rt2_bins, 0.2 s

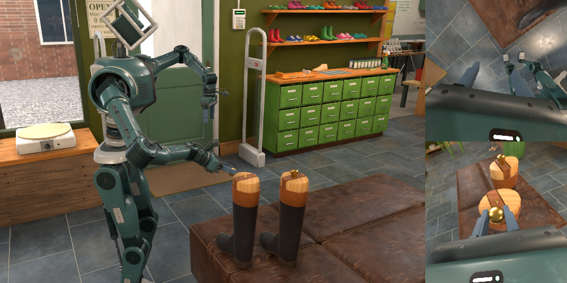R 504 -139 927, 83 25 -49, 30 -96 1, 31. L 384 251 1039, -1 0 -100, -34 -94 0, 70. Base. Camera 494 -1537 1557, -5 94 -34, 100 5 0

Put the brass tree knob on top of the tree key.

0 140 132 127 128 128 128 189 128 128 128 128 128 128 94 128 128 128
